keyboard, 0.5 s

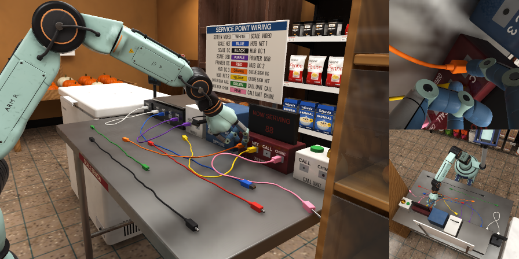R 136 296 873, 52 79 34, 65 -62 44, 32, tips 0 28 102, 17 15 147, -17 12 147. Base. Camera 1153, 0 28 96, 100 -1 0

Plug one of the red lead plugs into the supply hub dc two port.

> a44 r40 s72 e18 j2 x1 index 0 -5 0 middle -1 -2 -1
